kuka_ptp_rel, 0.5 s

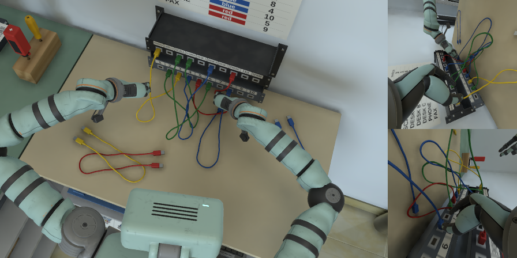R joints 93 41 -67 87 76 -48 -17, 655 23 126, 71 0 -70, 2 100 2, 14, tips 13 21 104, 13 58 105, 5 36 63. L joints 87 98 -52 121 107 -56 -16, 532 266 244, 63 22 -74, -33 94 -1, 14, tips 13 -21 104, 13 -57 105, 6 -37 62. Torso joints 177. Base. Camera 20 -52 1219, 41 11 -91, 33 -94 3

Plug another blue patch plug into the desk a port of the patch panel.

R: PTP_REL {A1 0.04, A2 6.00, A3 -1.22, A4 22.37, A5 -7.47, A6 -10.13, A7 22.43}
R: GRIP(13.6)
L: PTP_REL {A1 0.06, A2 0.05, A3 0.04, A4 0.00, A5 0.10, A6 -0.05, A7 -0.02}
L: GRIP(13.8)
